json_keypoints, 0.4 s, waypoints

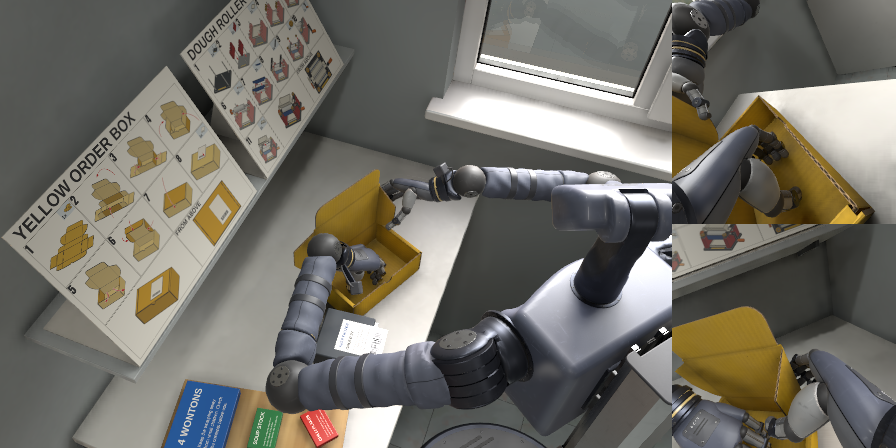R 562 55 136, -8 81 -58, 100 10 0, 59, tips 15 10 124, 21 84 125, 4 84 126, -13 85 122, -27 87 109. L 480 147 17, 6 0 -100, -1 100 0, 46, tips 16 -16 124, 20 -75 124, 4 -79 125, -13 -80 122, -28 -82 109. Base. Camera -261 660 1286, 56 -33 -76, -51 -86 0
{"right": {"points": [571.7, -42.1, 204.8, 522.9, 51.7, 135.6, 601.9, 59.3, 135.6], "thumb": [15.1, 9.6, 124.3], "index": [21.1, 83.7, 125.2], "middle": [4.4, 84.4, 125.6], "ring": [-12.7, 85.5, 121.9], "little": [-27.0, 86.6, 108.9]}, "left": {"points": [473.8, 147.3, 136.8, 480.2, 180.2, 16.9, 480.7, 114.2, 17.0], "thumb": [16.4, -16.0, 123.7], "index": [20.5, -74.7, 124.4], "middle": [3.9, -79.2, 125.0], "ring": [-12.7, -79.8, 121.7], "little": [-27.8, -82.0, 109.4]}, "base": [0.0, 0.0, 0.000]}

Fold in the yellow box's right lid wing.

{"right": {"points": [571.1, -49.4, 202.5, 515.7, 43.7, 133.5, 607.1, 52.6, 133.1], "thumb": [15.1, 3.6, 124.3], "index": [21.1, 90.7, 125.2], "middle": [4.4, 90.4, 125.6], "ring": [-12.7, 92.5, 121.8], "little": [-28.0, 92.6, 107.9]}, "left": {"points": [467.6, 158.6, 165.8, 475.1, 190.8, 45.4, 482.5, 122.1, 47.3], "thumb": [15.4, -15.3, 124.7], "index": [21.3, -78.2, 125.9], "little": [-27.8, -82.2, 109.4]}, "base": [-0.1, 0.0, -0.001]}
